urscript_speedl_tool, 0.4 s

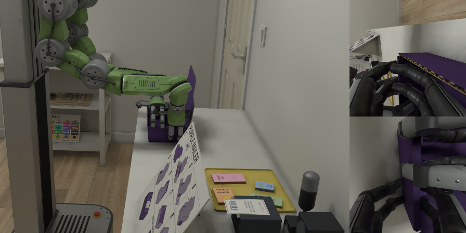R 33 656 1564, -2 93 38, -6 -38 92, 8, tips 18 -14 144, 18 11 144, -18 11 145, -18 -12 144. L -37 633 1565, 7 55 -83, -3 83 55, 0, tips 19 -22 130, 18 -24 146, -18 -20 150, -18 -21 130. Base. Camera 689, 2 34 94, 100 -5 0

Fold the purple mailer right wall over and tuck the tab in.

speedl(in_tool([-0.002, 0.000, 0.001, 0.00, 0.00, 0.00]), a=5) # right
rq_move(223) # right
set_thumb([0.000, -0.009, 0.000]) # right
set_index([0.000, 0.011, 0.001]) # right
set_middle([0.000, 0.014, 0.001]) # right
set_ring([0.000, -0.012, -0.001]) # right
speedl(in_tool([-0.001, 0.000, 0.000, 0.00, 0.00, 0.00]), a=5) # left
rq_move(255) # left
set_thumb([0.000, 0.000, 0.000]) # left
set_index([0.000, 0.000, 0.000]) # left
set_middle([0.000, 0.000, 0.000]) # left
set_ring([0.000, 0.000, 0.000]) # left
set_base([0.000, 0.000, 0.000])
